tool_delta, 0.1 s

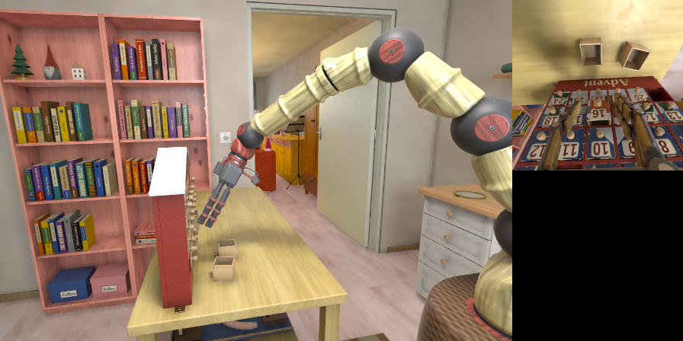R -158 293 798, -50 86 -9, 18 0 -98, 70. Base. Camera 448, 0 19 98, 100 2 0

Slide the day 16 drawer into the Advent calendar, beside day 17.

R512486489500495500500 B500500500
